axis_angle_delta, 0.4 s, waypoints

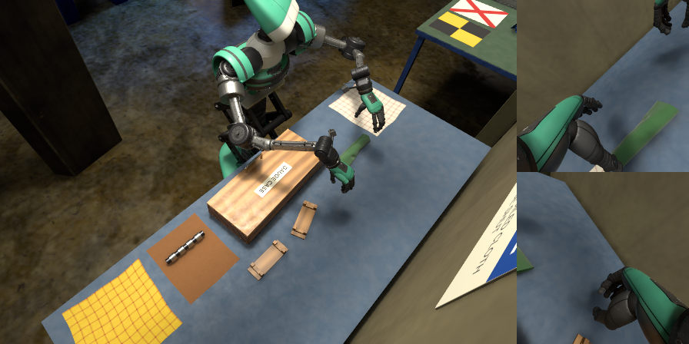R 661 -210 977, -4 -2 -100, 89 45 -5, 25, tips 15 28 124, 21 68 125, 4 68 125, -12 69 122, -28 71 110. L 559 123 992, 9 -2 -100, -98 16 -9, 96, tips 15 12 123, 21 -106 124, 5 -107 125, -12 -107 122, -28 -103 103. Base. Camera 922 -951 2069, -39 41 -82, 71 71 2

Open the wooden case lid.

right position: -12.0 -8.6 3.5; rotation: -0.21 0.60 -0.77 14.4; gripper: 2.6; thumb: 0.0 -0.2 0.1; index: 0.0 0.0 0.1; middle: 0.0 -0.1 0.0; ring: 0.0 0.0 0.0; little: 0.0 0.0 0.0
left position: 0.0 0.0 0.0; rotation: 0.94 -0.28 0.20 0.1; thumb: 0.0 0.0 0.1; index: 0.0 0.0 0.0; middle: 0.0 0.0 0.0; ring: 0.0 -0.1 0.0; little: -0.1 -0.2 -0.1
base: 0.0 0.0 0.0
